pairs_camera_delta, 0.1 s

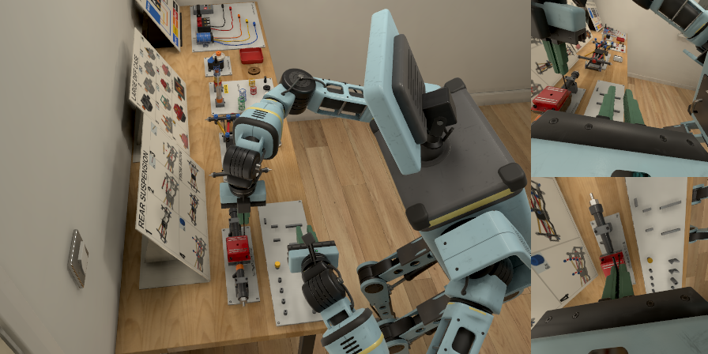R -57 109 1258, -1 69 73, 100 -6 7, 2. L 96 135 1189, -13 -50 85, 99 -9 10, 16. Base. Camera 1147, 0 -68 -73

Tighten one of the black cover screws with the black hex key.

R: position x=+0 y=+1 z=+3 rotation rx=+0.4 ry=+17.7 rz=+19.1 grip=-2 | L: position x=+0 y=+0 z=+0
